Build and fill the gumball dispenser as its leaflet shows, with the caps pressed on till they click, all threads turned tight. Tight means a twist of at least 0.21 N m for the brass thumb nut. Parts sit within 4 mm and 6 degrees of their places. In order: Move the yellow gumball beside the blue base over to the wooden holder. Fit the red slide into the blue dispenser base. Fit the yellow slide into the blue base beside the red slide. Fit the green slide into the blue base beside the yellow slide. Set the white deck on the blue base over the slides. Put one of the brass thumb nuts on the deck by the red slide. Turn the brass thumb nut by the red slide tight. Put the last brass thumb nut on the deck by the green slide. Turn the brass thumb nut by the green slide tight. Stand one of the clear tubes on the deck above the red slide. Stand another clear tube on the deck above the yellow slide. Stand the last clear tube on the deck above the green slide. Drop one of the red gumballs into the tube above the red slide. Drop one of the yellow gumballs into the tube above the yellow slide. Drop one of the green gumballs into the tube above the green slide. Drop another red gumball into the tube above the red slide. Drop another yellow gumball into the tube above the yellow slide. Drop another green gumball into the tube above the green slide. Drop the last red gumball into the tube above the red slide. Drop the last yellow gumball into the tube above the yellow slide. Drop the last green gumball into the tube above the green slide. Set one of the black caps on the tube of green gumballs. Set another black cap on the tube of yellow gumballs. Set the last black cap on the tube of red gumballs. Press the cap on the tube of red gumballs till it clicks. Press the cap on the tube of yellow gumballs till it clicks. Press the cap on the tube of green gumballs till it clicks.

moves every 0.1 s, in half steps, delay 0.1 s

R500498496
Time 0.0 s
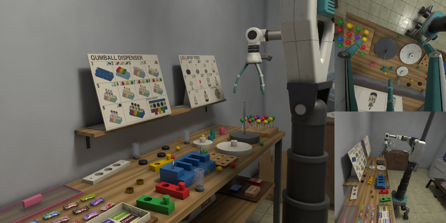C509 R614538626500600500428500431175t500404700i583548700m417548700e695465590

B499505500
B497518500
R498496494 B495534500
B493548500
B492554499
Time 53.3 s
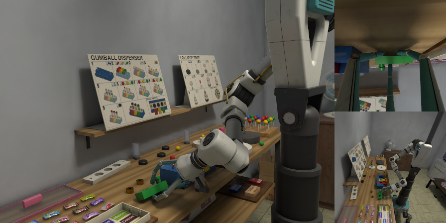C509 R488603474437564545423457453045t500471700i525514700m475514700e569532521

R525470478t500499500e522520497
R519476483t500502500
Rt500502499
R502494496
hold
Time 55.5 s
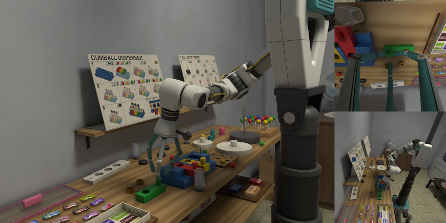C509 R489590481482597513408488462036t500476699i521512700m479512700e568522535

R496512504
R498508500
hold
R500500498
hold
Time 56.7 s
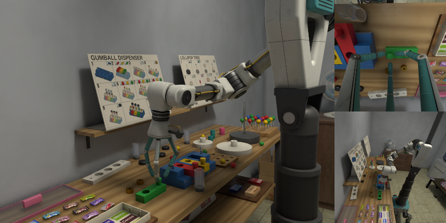C509 R488595483492599506408495462036t500476699i521512700m479512700e567521534

R500512498t500511500i489494500m511494500
Rt500510500i495497500m505497500
R500502498t500504500i495497500m504498500
Rt500503499i494497498m506496498
Rt500507497i487492495m513492495
Rt500513495i482489492m519489492
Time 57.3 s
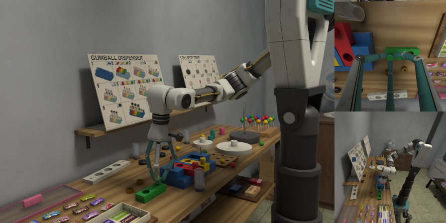C509 R488597483492599506408495462016t500485699i513507700m488507700e567522534

Rt500513495
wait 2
R502478498502502500500e494488508
R506456498500506500500
R516438495500516500500
R528436494496528498500
R538438492496540498500
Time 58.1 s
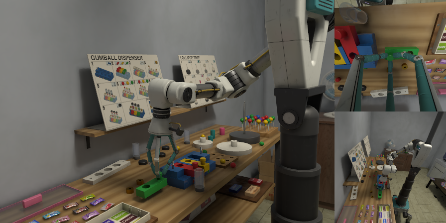C509 R490591483492599506406495467016t500486699i513507700m488507700e567520535

R544440491496546498500
R546442493496548498500e519506513
R548446493496548498500e512486527
R546448497494548498500e507464544
R548452503496548498500e505450554
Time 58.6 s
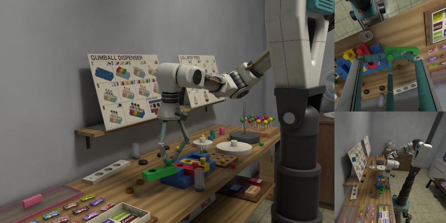C509 R500578482495600504400495503016t500486699i513507700m488507700e570520540

R549458509494548498500e510442560
R551464515494548498500e516444559
R551470523494548498500e529462554
R552478531494548498500e539470552
R554486539494548498500e549474553
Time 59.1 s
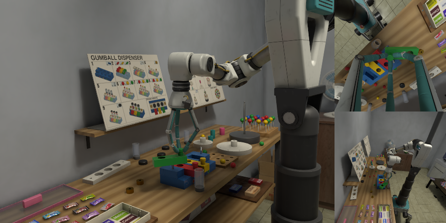C509 R510571485496600502406496534016t500486699i513507700m488507700e573511549

R555492547496548498500e561482552
R555498553496548498500e575496548
R558502559494548498500e584508539
R558506563494548498500e594510538
R560508565496548498500
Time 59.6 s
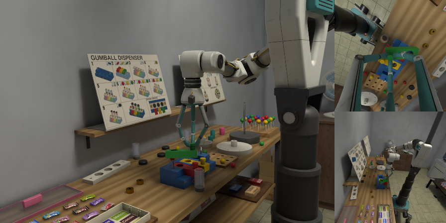C509 R521570496497600499423499564016t500486699i513507700m488507700e586509560

R562510568496548498500
R566514572496546498500
R567518576496546498500t500511496i482490492m519490492
R566524572496542498500
R551532555498532500500
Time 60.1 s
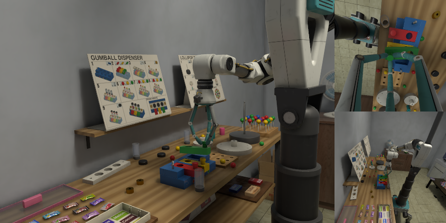C509 R536574513497600496452503588016t500486698i512507700m488507700e612511568

R532538534500520500500
R515530513
R504516504500504500500
R500504498
R500500496
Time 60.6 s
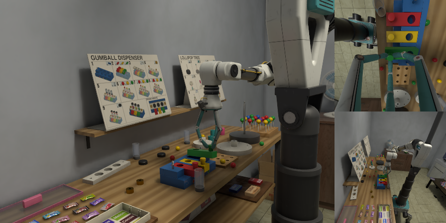C509 R540580518497600495460503592016t500486698i512507699m488507700e620512568

hold
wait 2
R502502496504500506500
R502506496509500510500
R504510496
R502510498
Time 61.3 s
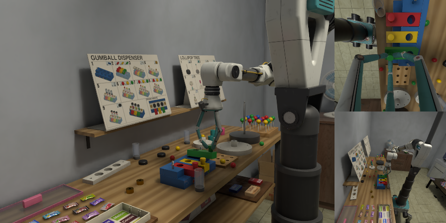C509 R540580518495600497460501592016t500486698i512507699m488507700e621513567

R502508500e512496503
R504508502e510492505
R502510498506500498500
R496516492510500493500
R487522485517500487500
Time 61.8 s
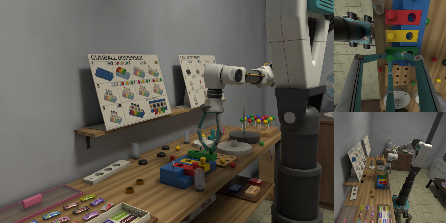C509 R541583519493600499460498592016t500486698i513507699m488507700e623513567

R483528481521498483500
R485524483519498487500
R491520490
hold
hold
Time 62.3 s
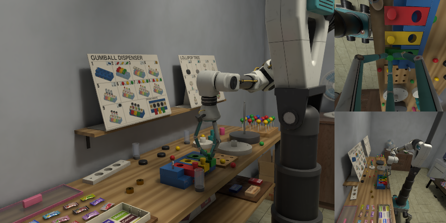C509 R538588517502599511459490591016t500486698i512508699m488507700e610517563

hold
hold
Rt500508498i487492495m514492495
Rt500503499i495497498m505497498
Rt500499500i501500500m499500500
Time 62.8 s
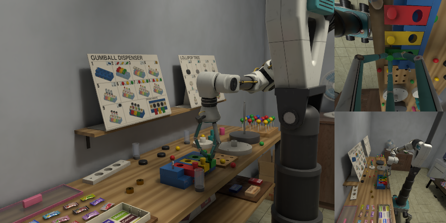C509 R539589517501599511459490591016t500485699i512508699m488507700e611517563

Rt500499500i501501500m499501500
Rt500498500i501501500m499501500
Rt500498500i502501500m498501500
Rt500494500i506503500m494504500
hold
hold
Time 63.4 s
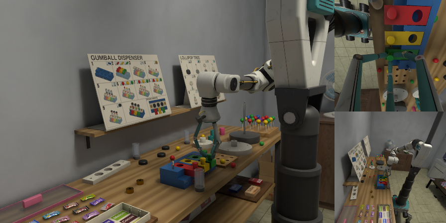C509 R539589517501599511459490591024t500481699i516510700m484509700e611517563

Rt500498501
R498496498
R494480496500502502500
R482462499500502506500t500498500i502501500m498501500
R450460507503506516500t500492500i507504500m493504500
R417470519506508526500t500487500i512506500m488506500
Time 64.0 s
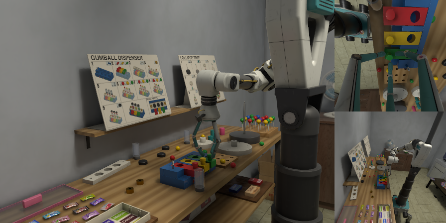C509 R537586517500599511460490591035t500476700i520512700m480512700e610517563

R391482527508512536500t500484500i515508500m485508500e480500495
R378488529508514540500t500483500i516509500m485509500e480504493
R376494530509514544500t500483500i515509500m485509500e481508489
R373502526511514543500t500487500i512507500m488507500e479518481
R373512520511514543500e476528473
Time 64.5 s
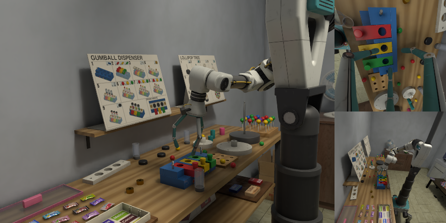C509 R515582523479596516471478593082t500452700i541524700m459524700e605517562

R373520514511514543500e472536466
R370528508509514544500e471542458
R372534504509514544500e469544450
R372542502509512544500e464548442
R374544500511512543500e462548434
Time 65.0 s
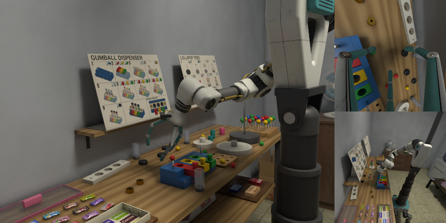C509 R486585527453585526490466594097t500445700i548527700m452528700e598524554

R374546500511512543500e456548429
R374546498511514543500e449544421
R370538502508512538500e435532420
R368526504506508532500e423516420
R368506512503504520500e414494431
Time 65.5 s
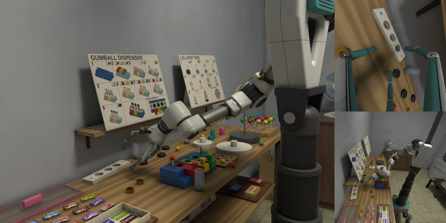C509 R458594528434566536510460591097t500445700i548527700m452528700e587533539

R379496515503502512500e410480441
R403498516e423476453
R433510514
R464514508
hold
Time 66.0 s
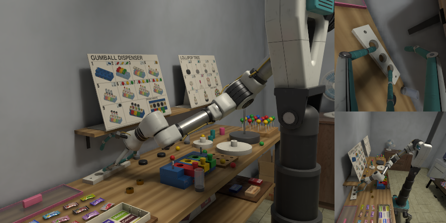C509 R433595531429559539516460590097t500445700i548527700m452528700e569530525

R496502500
hold
hold
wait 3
R496506500
R492514502
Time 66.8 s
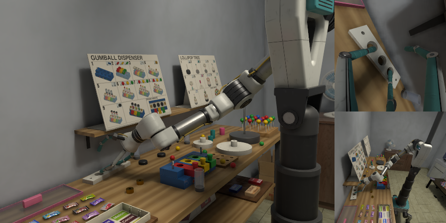C509 R432596531429559538516460590097t500445700i548527700m452528700e569530524

R488520505
R488520505t500502500i498499500m502499500
R490514505t500508500i493496500m507496500
R494508500t500512500i490494500m510494500
Rt500501500i499499500m501498500
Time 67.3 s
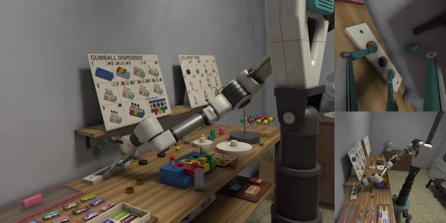C509 R430600533429559538516460590088t500450700i544525700m456526700e566530521

Rt500504499i495497499m506495499
Rt500505499i495497499m508493499
Rt500509499i491495499m509492499
R500498498t500509499i493496499m509491498
Rm509491499
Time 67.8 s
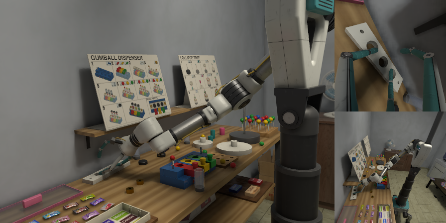C509 R430600533429559538516460590078t500452699i535520699m459526700e566530520

Rm508490499
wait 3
R500496498
hold
hold
R510480491
R523462485
R548454469500502500500e543508544
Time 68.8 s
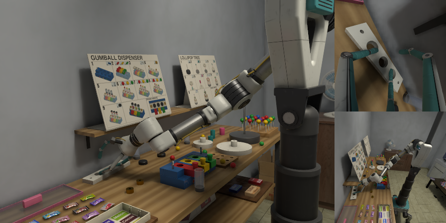C509 R430600533429559539516460590075t500453699i532518698m459526700e566530521

R573458455m508489499e555518545
R595466442502504500500e567526540
R606470437502504500500e574532532
R612470437500506500500e576532523
R615468441500506500500e575530520
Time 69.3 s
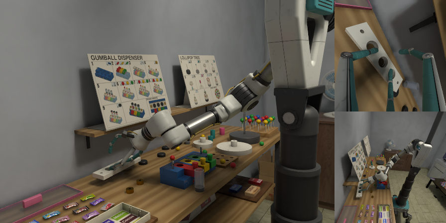C509 R445592524430559540517460590076t500453699i532518698m458525700e578534530

R617464449500506500500e575528520
R620458459502508500500e575524520
R621454473502510500500e577520519
R619448483500510500500e575514520
R620444493500512500500e577510521
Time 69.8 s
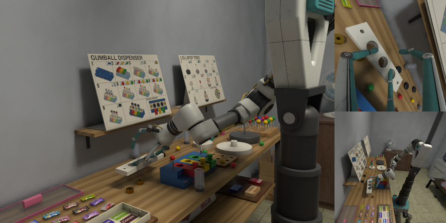C509 R470585515432559543521460589076t500452699i532518698m458525700e594540534

R618442501500512500500e576506523
R621448505502512500500e580504523
R621456507502510500500e584502523
R623472507e592498523
R617488507e596494522
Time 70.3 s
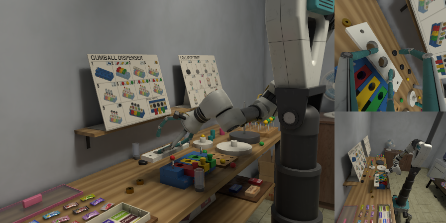C509 R496574516435559548528460587076t500452699i532518698m458525700e611541539

R590508505e581494517
R560520502e559496508
R528520498e532498502
Re516498501
R502504498
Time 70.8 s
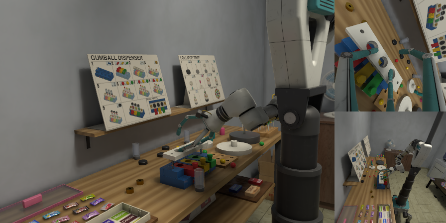C509 R513575518435558549529460587076t500452699i532518698m458525700e626540542

hold
hold
hold
hold
R498498498496500492500
R496500500493500486500
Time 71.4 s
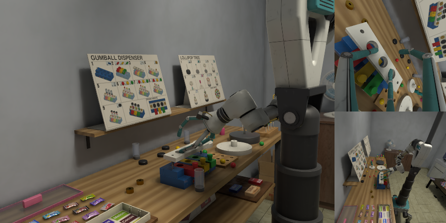C509 R514576518436559549529459587076t500452699i532518698m458525700e627540542

R494500500
R496502498
R500504496
R500504498
R500506498
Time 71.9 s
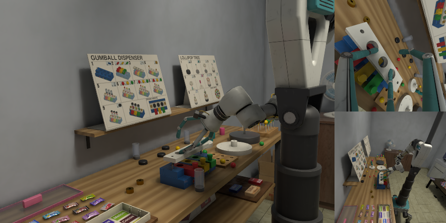C509 R513577519439564547527460588076t500452699i532518698m458525700e625540542

R500506498
hold
R502502496
hold
hold
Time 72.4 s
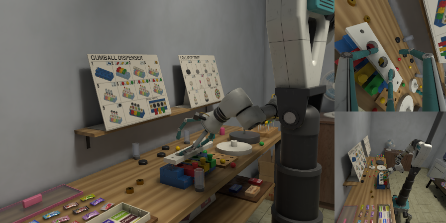C509 R513579519439564547527460588076t500452699i532518698m458525700e625541542

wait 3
R500504498500500498500
R500510498e500496506
R498514498
R500516498
R500518498
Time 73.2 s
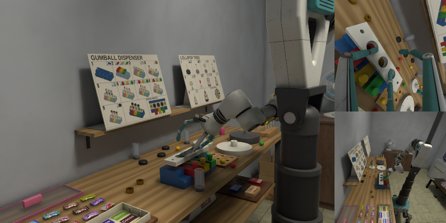C509 R513581519440564547527460588076t500452699i532518698m458525700e625540542

R502520498
R502518498
R502512498
R500508498
R500504498
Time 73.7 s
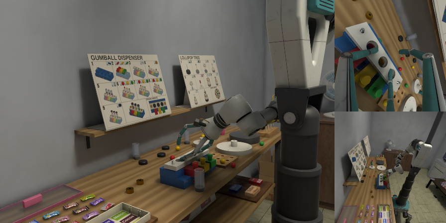C509 R513584519440564547527460588076t500452699i532518698m458525700e626541542

R500502498
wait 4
R500500498
Rt500508500m510491498
hold
hold
Rt500504500m505495500
R500500498500500500500t500500499m500500501
Rt500499500i501501500m499500500
Rt500498500i502501500m498500500
Rt500498500i503502500m498500500
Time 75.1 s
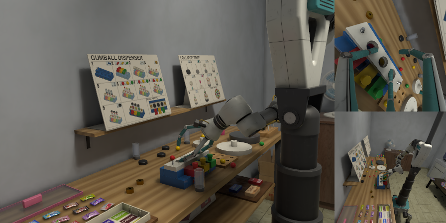C509 R513585519440564547527461588078t500451699i532518698m457527700e626541541

Rt500497500i503502500m497501500
Rt500492500i511507501m493504500
Rt500494500i513508501m491504499
Rt500497500m491503499
Rt500499500m492501499
R500490496500498498500i502501500m493500500
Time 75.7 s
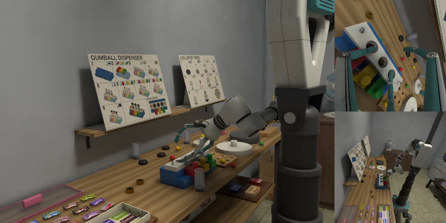C509 R513585519440564547526461588098t500444699i546527699m452530699e626541541

R496474494498496494500m493500500e489490513
R486466495495492488500t500506500i495497500m504495500e475486520
R472472494491488479500t500512500i490494500m510494500e457480525
R459486492486482469500t500512500i489494500m511495500
R451496489484478465500t500512500i490494500m510495500
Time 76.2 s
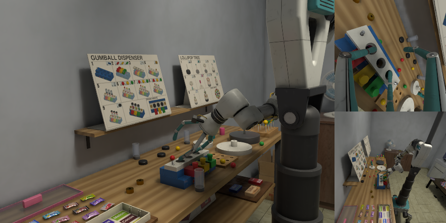C509 R512582518442569543521461590090t500450699i543525699m452527699e623539544

R441502484484476463500t500512500i490494500m511494500
R430504476484476463500t500512500i490494500m510494500
R418504471484476461500t500511500i491494500m510494500e386470503
R412506467484476461500t500505500i496498500m510494500e377466495
R410510467484476461500t500501500m501500500e375460487
